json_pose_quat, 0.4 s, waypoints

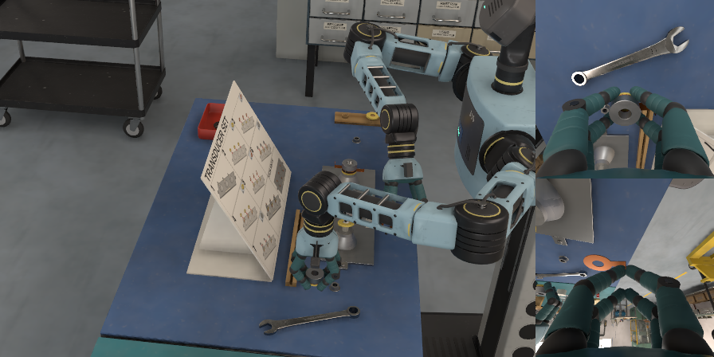R 269 169 112, -9 56 -82, -99 -16 0, 0, tips 19 -5 130, 19 8 130, -19 6 130, -19 -5 130. L 472 330 73, 0 0 -100, 99 -10 0, 11, tips 19 14 129, 19 -14 130, -19 -16 130, -19 16 130. Base. Camera 565 1517 1164, 1 -82 -58, -100 -2 2
{"right": {"position": [0.269, 0.169, 0.112], "rotation": [0.193, -0.726, 0.619, 0.227], "gripper": 0.000, "thumb": [0.019, -0.005, 0.130], "index": [0.019, 0.008, 0.130], "middle": [-0.019, 0.006, 0.130], "ring": [-0.019, -0.005, 0.130]}, "left": {"position": [0.472, 0.330, 0.073], "rotation": [0.000, -0.742, -0.671, 0.000], "gripper": 0.011, "thumb": [0.019, 0.014, 0.129], "index": [0.019, -0.014, 0.130], "middle": [-0.019, -0.016, 0.130], "ring": [-0.019, 0.016, 0.130]}, "base": [0.000, 0.000, 0.000]}

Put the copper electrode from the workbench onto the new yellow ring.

{"right": {"position": [0.350, 0.145, 0.121], "rotation": [0.217, -0.656, 0.694, 0.203], "thumb": [0.019, 0.002, 0.127], "index": [0.020, -0.003, 0.125], "middle": [-0.019, -0.005, 0.125], "ring": [-0.019, 0.005, 0.125]}, "left": {"position": [0.472, 0.329, 0.074], "rotation": [0.003, -0.742, -0.670, -0.001], "gripper": 0.000, "thumb": [0.019, 0.010, 0.128], "index": [0.019, -0.005, 0.126], "middle": [-0.019, -0.006, 0.126], "ring": [-0.019, 0.005, 0.126]}}
